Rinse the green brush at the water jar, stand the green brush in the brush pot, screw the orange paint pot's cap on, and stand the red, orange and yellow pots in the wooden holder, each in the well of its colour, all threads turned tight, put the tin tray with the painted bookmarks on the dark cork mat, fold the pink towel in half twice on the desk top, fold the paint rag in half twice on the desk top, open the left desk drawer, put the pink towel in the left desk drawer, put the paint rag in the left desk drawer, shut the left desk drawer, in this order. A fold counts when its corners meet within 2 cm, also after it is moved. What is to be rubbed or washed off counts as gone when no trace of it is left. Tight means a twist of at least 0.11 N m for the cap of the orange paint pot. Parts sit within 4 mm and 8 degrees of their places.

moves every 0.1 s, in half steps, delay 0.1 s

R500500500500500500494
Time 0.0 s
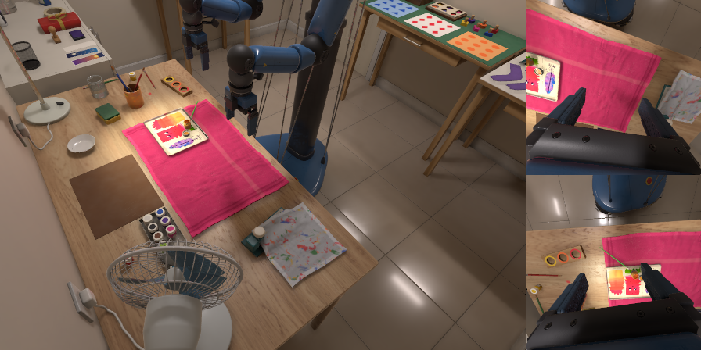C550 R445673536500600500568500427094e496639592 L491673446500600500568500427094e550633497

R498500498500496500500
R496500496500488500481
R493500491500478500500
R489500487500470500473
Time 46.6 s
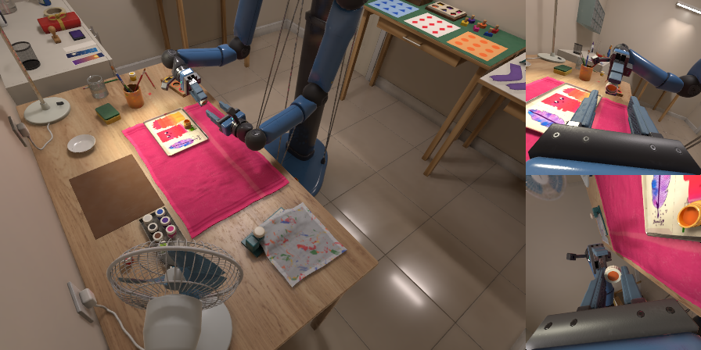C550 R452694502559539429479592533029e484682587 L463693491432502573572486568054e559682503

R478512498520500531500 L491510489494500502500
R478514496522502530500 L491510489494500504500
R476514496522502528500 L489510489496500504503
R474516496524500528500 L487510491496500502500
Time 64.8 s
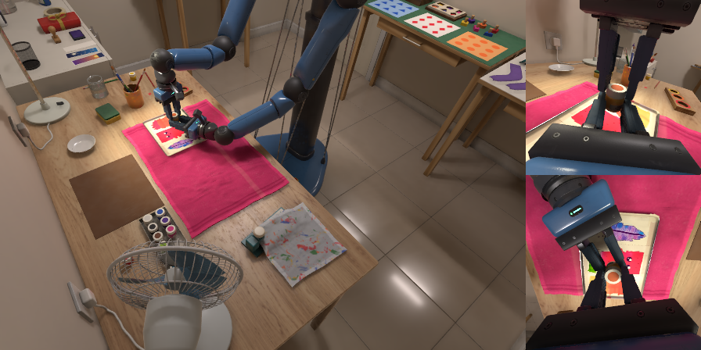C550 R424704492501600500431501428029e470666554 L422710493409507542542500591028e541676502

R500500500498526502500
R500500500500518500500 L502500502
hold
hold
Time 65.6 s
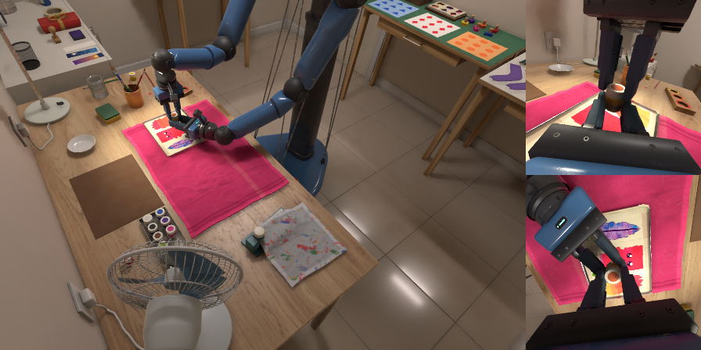C550 R424704492500600500418500443029e470666555 L422710493409507542542500591028e541676502

R500500498498536500500
R500500500498540502500
R500498500500542502500
R498498498500542500500
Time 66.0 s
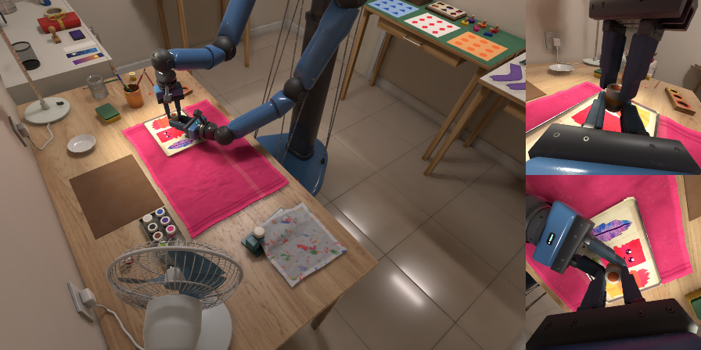C550 R424704492500600500406500467029e470666555 L422710494409507542542500591028e541676502

R498500498500540500500
R498500498500540502500
R500498500498540502500
R500498500498540502500
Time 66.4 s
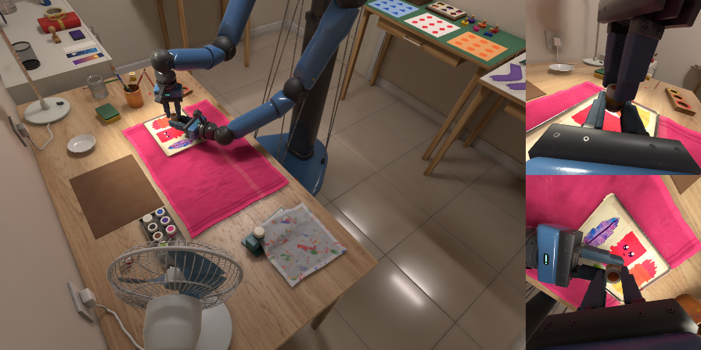C550 R424704492500600500400500502029e470666555 L422710493409507542542500591028e541676502

R498500498500542500500
R498500498500542500500
R498498498500540502500
R498498500500532502500
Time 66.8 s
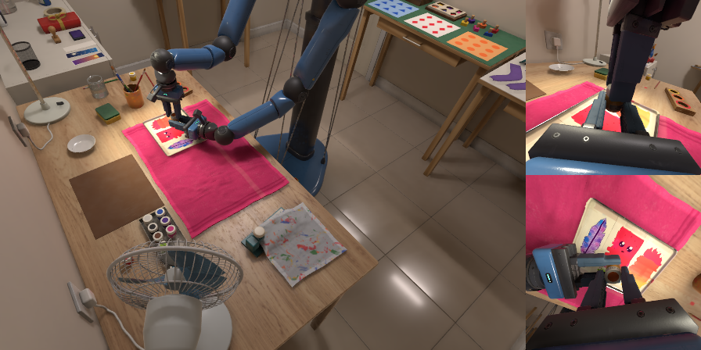C550 R424704492501600500404501529029e470666554 L421710493409507542542500591028e541676502

R498500500500522502500
R498500500500512500500
hold
hold
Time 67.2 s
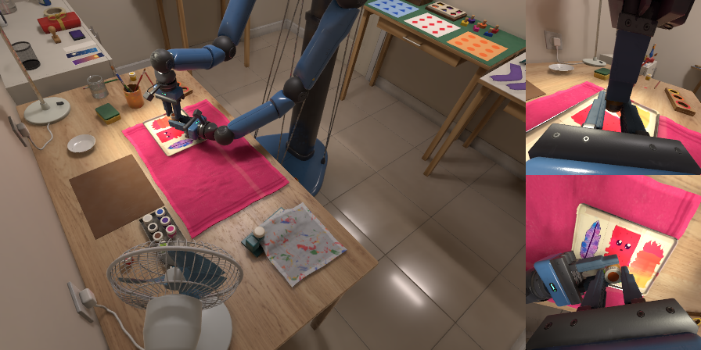C550 R424704492501600500410501543029e470666555 L421710494409507542542499591028e541676502

R498498498500500502510
R498498498500500502509
hold
R500500500
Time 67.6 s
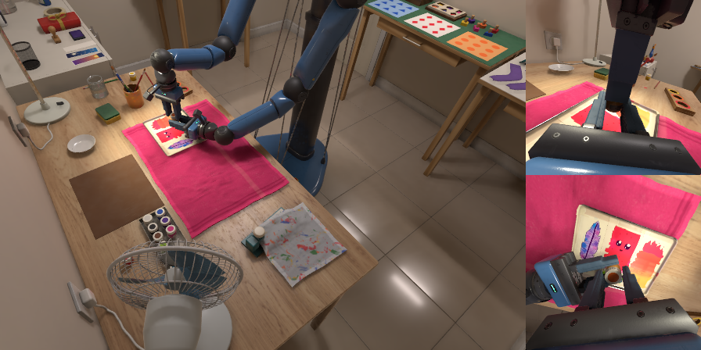C550 R424704492500600500410500543039e470666554 L422710494410507542542500591028e541676502

R502500502500496500500
R502500502500478500500
R500500500500456500500
R500500500500430500500
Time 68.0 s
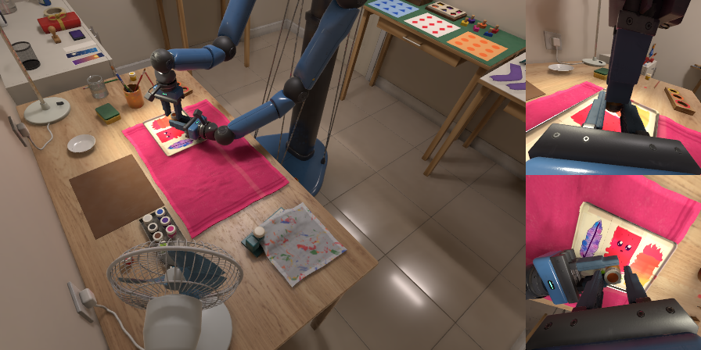C550 R424704492500600500405500532038e470666554 L422710494409507542542500591028e541676502

R500498500500410500500
R500498500500402500500
R500498500498400500500 L500498500
R500500500498400500500
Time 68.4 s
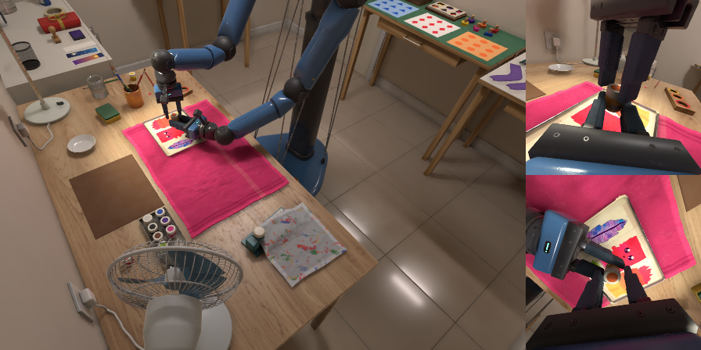C550 R424704492500600500406500465038e470666554 L422710494409507542542500591028e541676502

R500500500500400500500
R502500500500400500500
R502498500500400500500
R500500502500402500500
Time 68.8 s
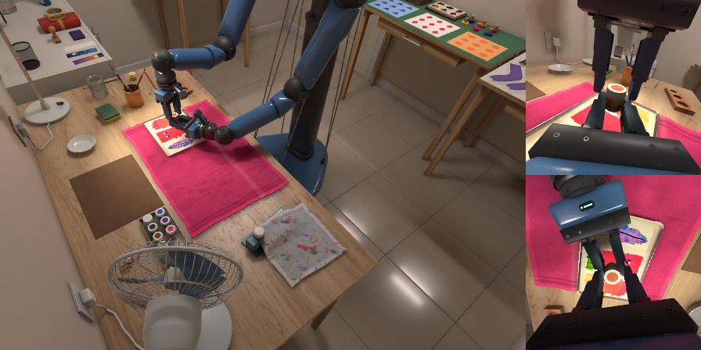C550 R424704492500600500457500410038e470666554 L422710494409507542542500591028e541676502

R500500500500400500500
R500500500500400500500
R500498500500400500500
R500498500500400500500
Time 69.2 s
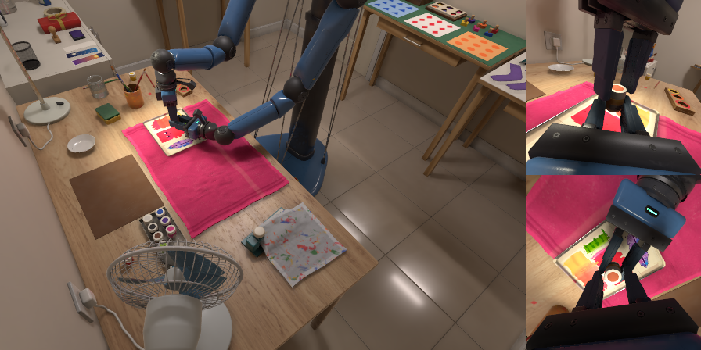C550 R424704492500600500531500405038e470666554 L422710494409507542542500591028e541676502

R500498500500402500500
R500500500500402500500
R500500500500400500500
R502500500500400500500
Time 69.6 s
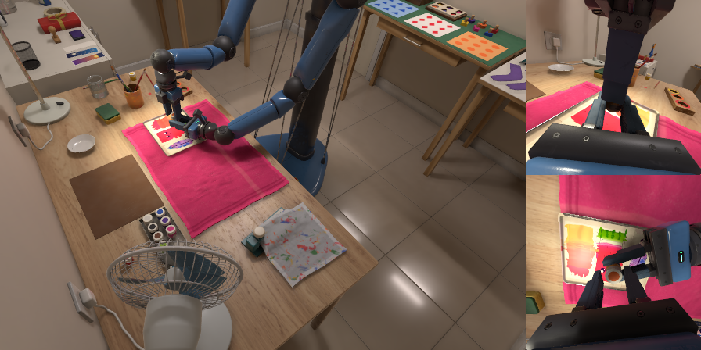C550 R424704492500600500588500452038e470666554 L422710494409507542542500591028e541676502

R502498502500400500500
R500498502500400500500
R500500500500404500500
R500500500500422500500
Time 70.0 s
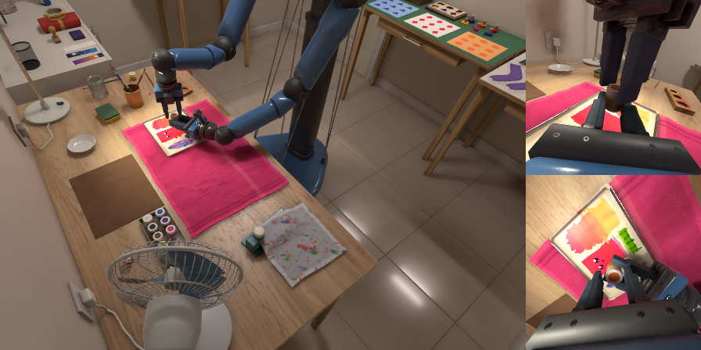C550 R424704492500600500597500526038e470666554 L422710494409507542542500591028e541676502

R500500500500444500500
R500500500500470500500
hold
hold
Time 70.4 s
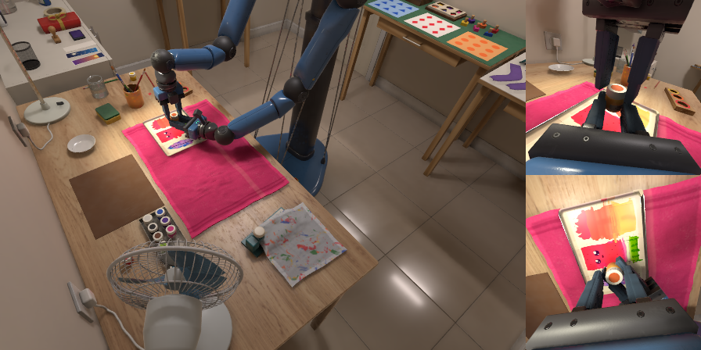C550 R424705492500600500581500558038e470666554 L422710494409507542542500591028e541676502

R502498500500500500500
R502498500500500500496
hold
hold
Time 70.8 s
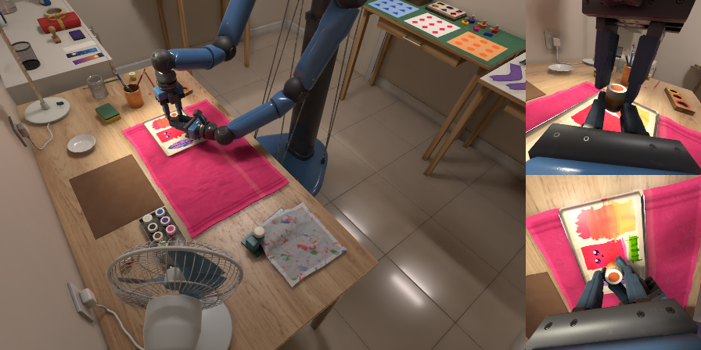C550 R424704492500600500581500558034e470666554 L422710494409507542542500591028e541676502

R502500502500500500496
hold
R500500500500500500496
hold
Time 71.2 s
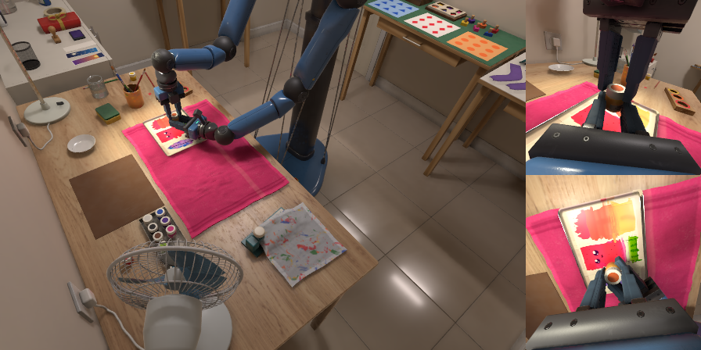C550 R425704492500600500581500558029e470666555 L422710494409507542542500591028e541676502

hold
hold
R500498500500500500496
hold
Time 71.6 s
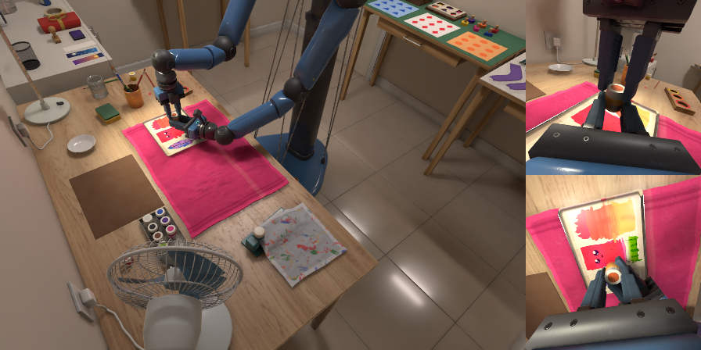C550 R424704492500600500581500558029e470666554 L422710494409507542542500591028e541676502

hold
R500500500500512500500
R500500500500526500500
R500500500500540500500
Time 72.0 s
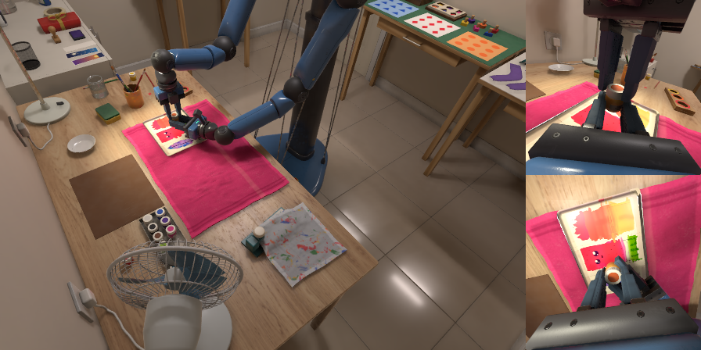C550 R424704492500600500585500553029e470666554 L422710494409507542542500591028e541676502

R500500500500550500500
R500500500500554500500
R500500500500556500500
R500498500500556500500
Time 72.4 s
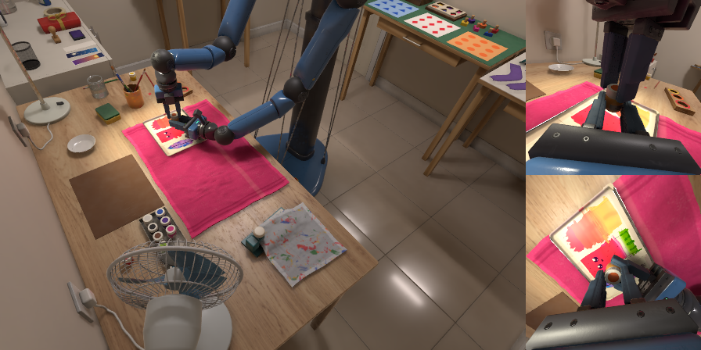C550 R424705492500600500599500512029e470666554 L422710494409507542542500591028e541676502

R500500500500556500500
R500500500500556500500
R500500500500556500500
R500500500500556500500
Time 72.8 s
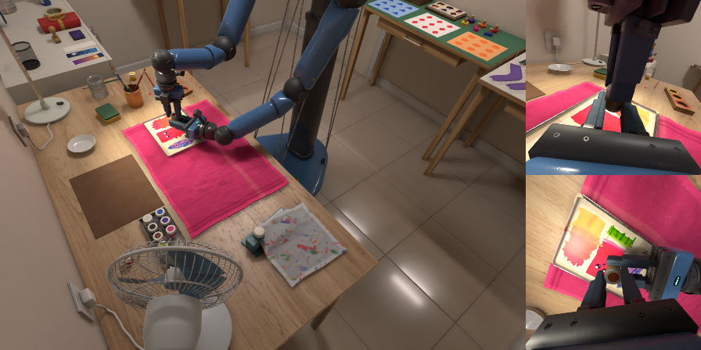C550 R424704492500600500597500475029e470666554 L422710494410507542542500591028e541676502

R500500500500556500500
R500500500500556500500
R500500500500556500500
R500500502500546500500
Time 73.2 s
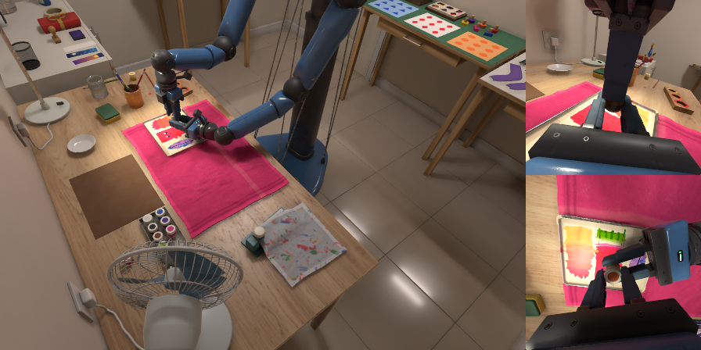C550 R424705492500600500578500438029e470666555 L422710494410507543543500590029e541676502

R502500502500532500500
R502500500500518500500
hold
hold
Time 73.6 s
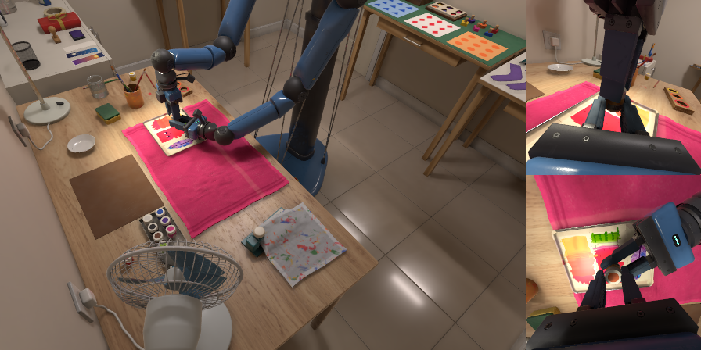C550 R424705492500600500564500424029e470666555 L422710494410507543543500590028e541676502

R500500500500502500500 L500500500500498500518
hold
hold
hold
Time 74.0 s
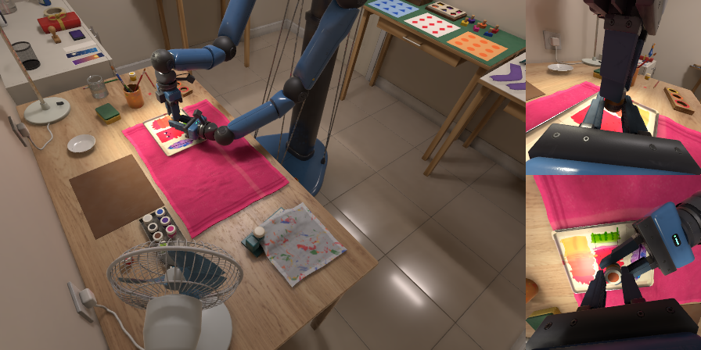C550 R424705492500600500564500423029e470666555 L422710494410507542542500591039e541676502

hold
hold
L502498500500500500504
L510498495
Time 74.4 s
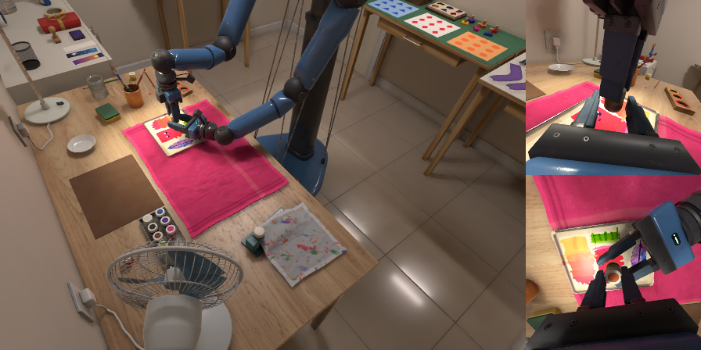C550 R424705492500600500564500423029e470666555 L422710494409507542542500591050e541676502

L523498490
L539496483
L548496479
L531496486
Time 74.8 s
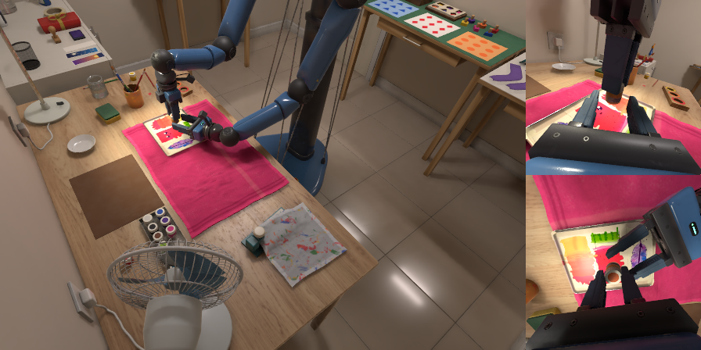C550 R424705492500600500564500423029e470666555 L428710491409507542542500591050e546678503

L510498495
hold
hold
hold
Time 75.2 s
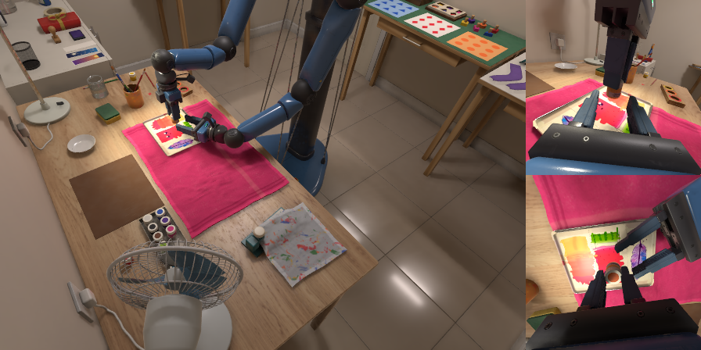C550 R424705492500600500564500423029e470666555 L431710489410507542542500591050e549679503

R501498508 L506496498494502504500
R501500516500502502500 L512494495484504505500
R500504526498504504500 L519490489475504506500
R500504532498504504500 L523488488469506508497
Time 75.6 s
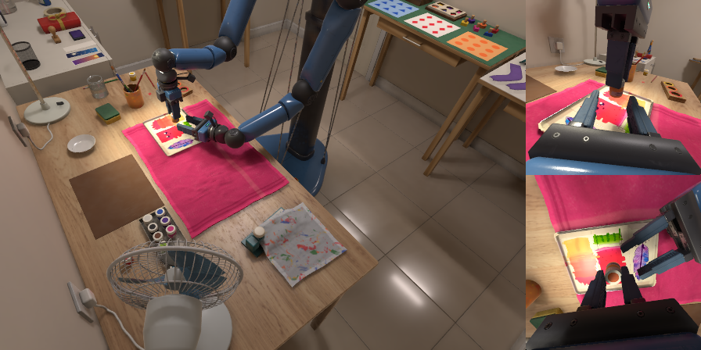C550 R424705495499600499563500422029e471667556 L432709488410509543544508590050e549679503

R500504534498504504500 L523488486465508508500
R500504534498504504500 L523488486465508508500
R500506534498504504500 L525488486465506508500
R500506534498504504500 L525486486466506506500
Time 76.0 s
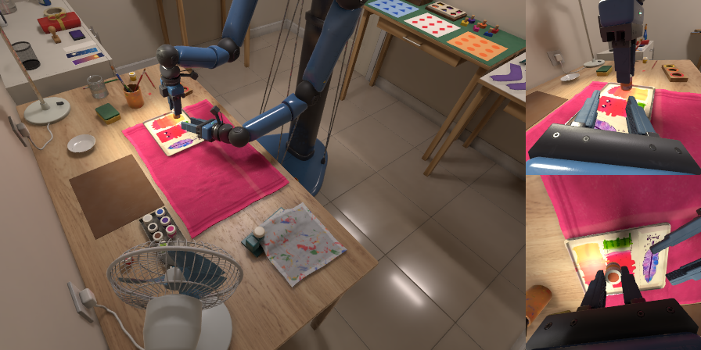C550 R424706503496600497560500420029e474673564 L439706485412516545547537580047e554681504

R500504534498504504500 L523486486466508506500
R498504534498504504500 L523488486466508506500
R498504534 L525490486466506504500
R498504534498504502500 L525488484466506504497
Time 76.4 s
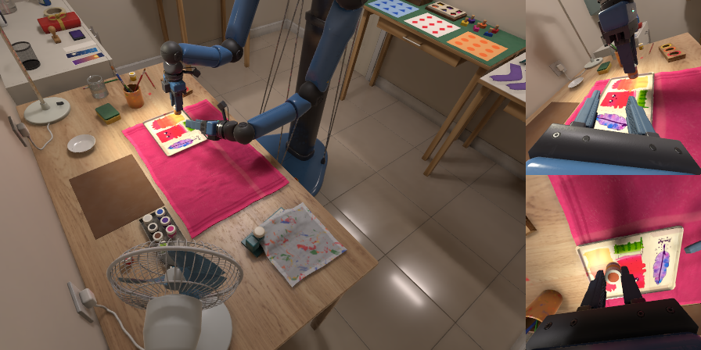C550 R424707510493600495558500419029e477676569 L443704482413523544549556567047e556681505

R498504534498504502500 L525488486466508504500
R498504534500504502500 L525488484466508504500
R498504534500504502500 L523486484464508503500
R495504536498504502500 L523486484464508501500
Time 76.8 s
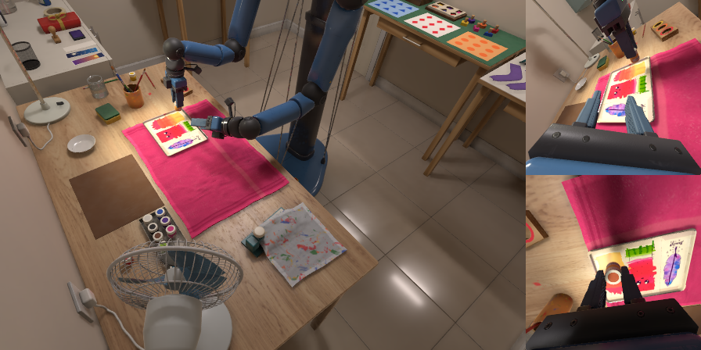C550 R423708517492600495556500417029e479678574 L449701478415532541550573547044e559682506

R495504536498504502500 L525488484466506500500
R496504534500504502500 L527488484466506500500
R496504534500504502500 L527488484466508500500
R495504536500504502500 L525486482466508500497
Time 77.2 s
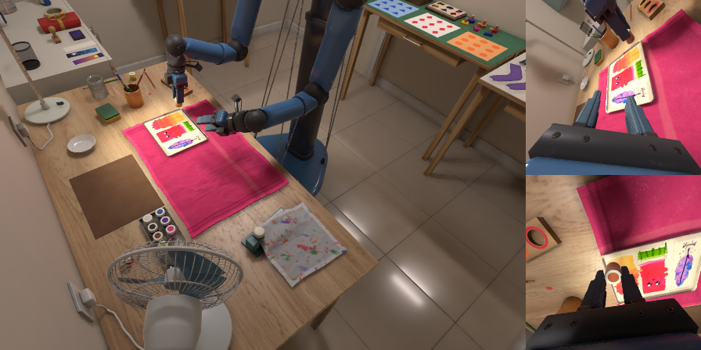C550 R422709526490599494553500415029e483680580 L455698474417544535552583519044e562683507

R495504536500504500500 L526486480464506497500
R495504536500504500500 L528488480464506495496
R493504538500504500500 L527488482466508496500
R493504540500506500500 L527486482466508496500
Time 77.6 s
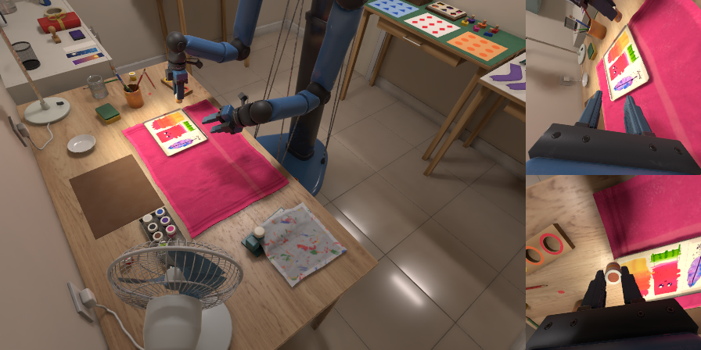C550 R421710534490599494550500414029e485682584 L461695470420554526555583494040e564683508

R493504540500506500500 L528484480464506493500
R491502539500506500500 L530484478464506493500
R491502541502506500500 L530484478467508492500
R491504543502504500500 L530484478467508490497
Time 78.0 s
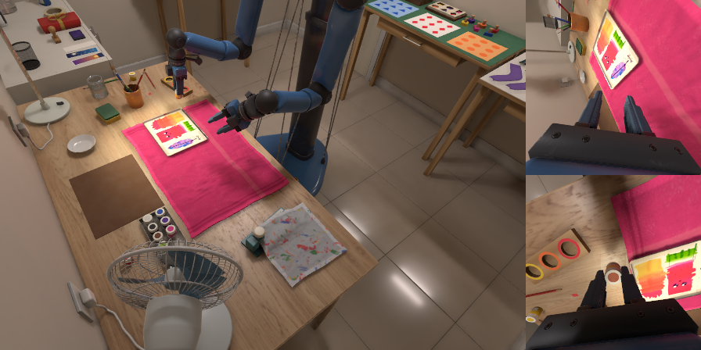C550 R419711542490599494547500412029e486682587 L467692466423562515557577472040e565683509

R489504543500504500500 L532484478467506490500
R489504545500506498500 L534484476467506490500
R491504545502506498500 L534482476467506488500
R489502543502506500500 L534480476467506488497
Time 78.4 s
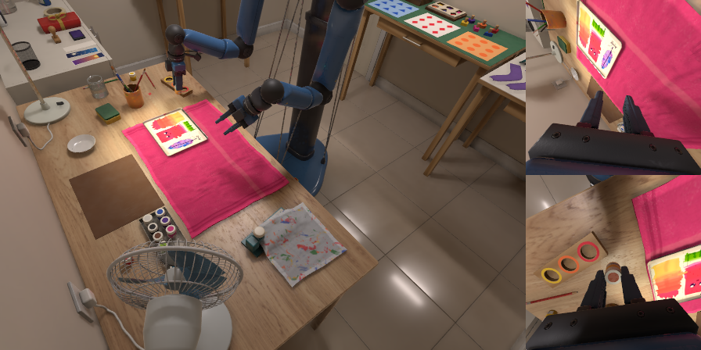C550 R417712552490599495543500410029e488683590 L474689460429571502561562451037e566684509

R487502543500506500500 L534480474467506486500
R487504543500506498500 L536480474469504484500
R487506543502506498500 L538478475469504482500
R487506541502504498500 L540478473469504480500
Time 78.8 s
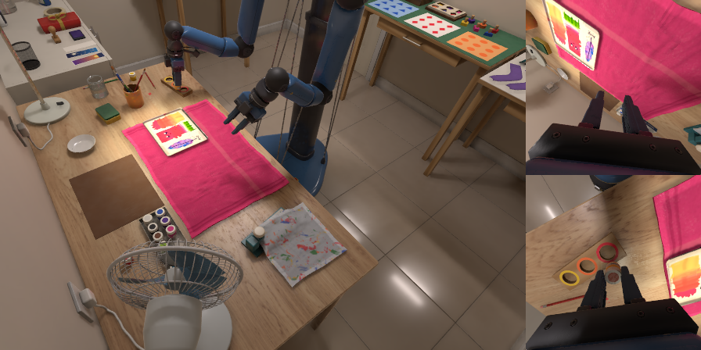C550 R414713561491600496539500408029e488683593 L482684455438577486565541435034e566684510

R487504539502504498500 L540476471471502480500
R487504535502504496500 L540476471473502480497
R488506531502502494500 L540478473475502480500
R490506525502502494500 L536480476479500480496
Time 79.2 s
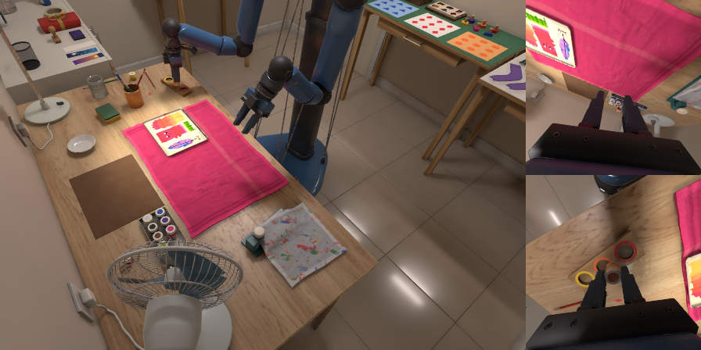C550 R411715571494600497536500407029e487683594 L492678448451581468567513427033e564683508

R493504518502502496500 L525484484485500485500
R495502512502500496500 L517488489491500491500
R498500506 L511494493494498496500
R500500502
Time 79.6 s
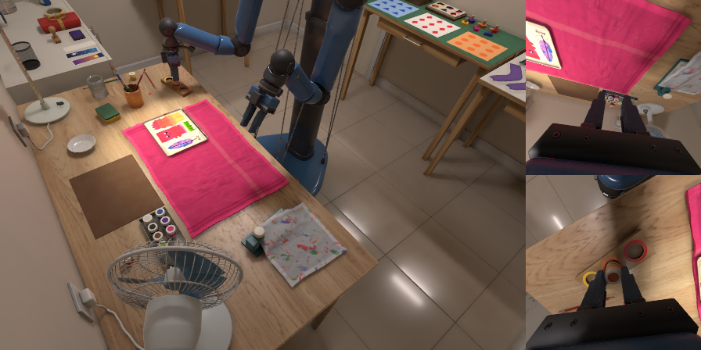C550 R410715573497600499536500407029e485683594 L496676445457582462568501427030e563683507

L502500500498500498500
hold
hold
hold
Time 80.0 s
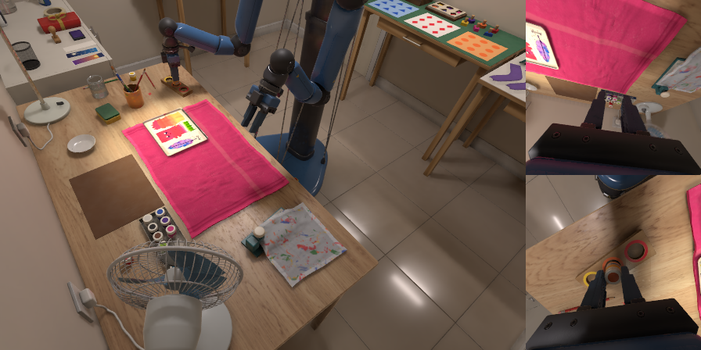C550 R410715574497600499536500407029e485683594 L497676445458582461568500427030e563683508

hold
hold
hold
R500502502
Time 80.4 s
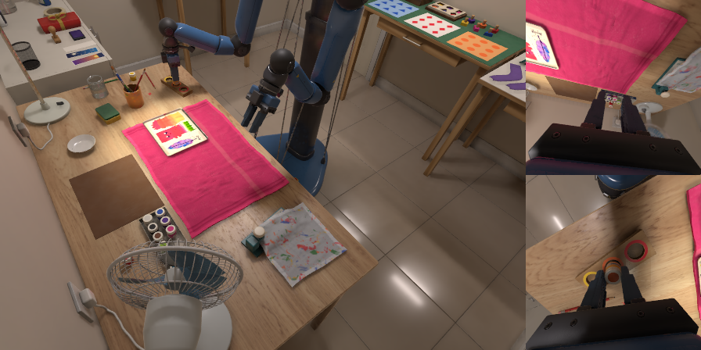C550 R410715574497600499536500407029e485683594 L497676445458582461568500427030e563683508

R500506502500502498500
R500510500
R500512500502500496500
R500512500
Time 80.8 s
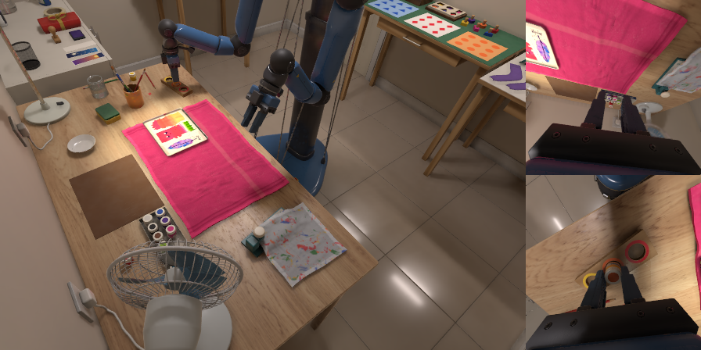C550 R410717574498600499535500406029e485683594 L497676445458582461568500427030e563683508

R498510500
R500508500500500498500
R500506500
hold
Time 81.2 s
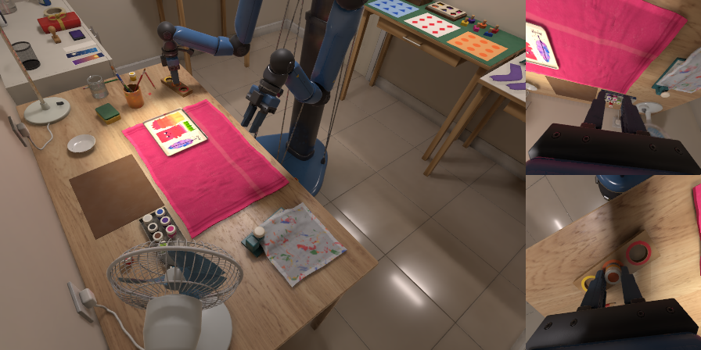C550 R410719574500600500535500406029e484683594 L497676445458582461568500427030e563683508

hold
hold
R500502500500500500517
hold
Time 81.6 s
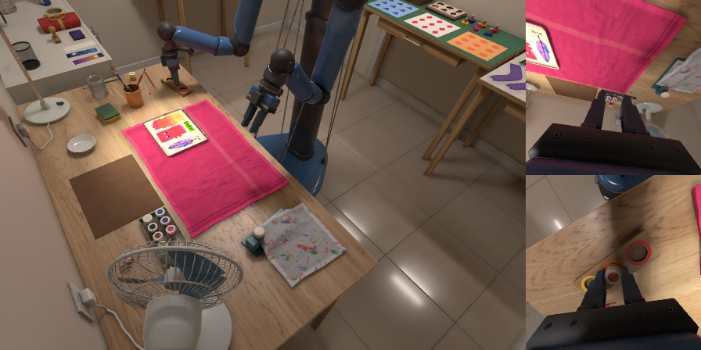C550 R410719574500600500535500406029e484683594 L497676445458582461568500427030e563683508

hold
hold
hold
hold
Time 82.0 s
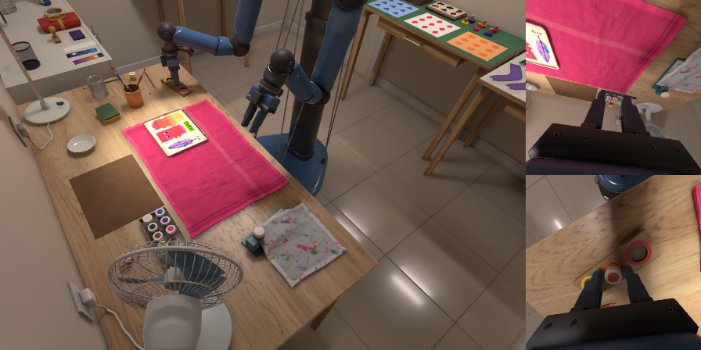C550 R410720574500600500535500406046e484683594 L497676445458582461568500427030e563683508

hold
R502500500
hold
hold
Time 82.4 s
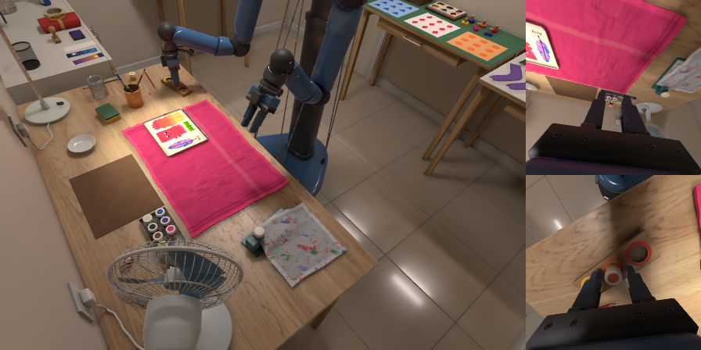C550 R410720574500600500535500406046e484683594 L497676445458582461568500427030e563683508

R496482500498500506500
R490466499495502512500
R466466506495508514500
R441474514497510514500
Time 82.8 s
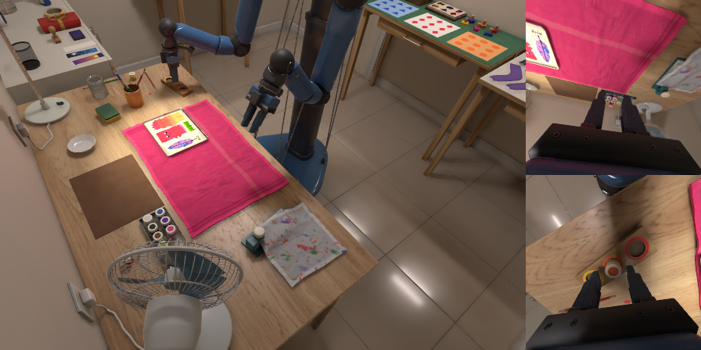C550 R408715574494600498534500406046e485683594 L497676445458582461568500427030e563683508

R426484521497510512500
R420492522497510508503
R420494522498510506500
R420496522500510504500
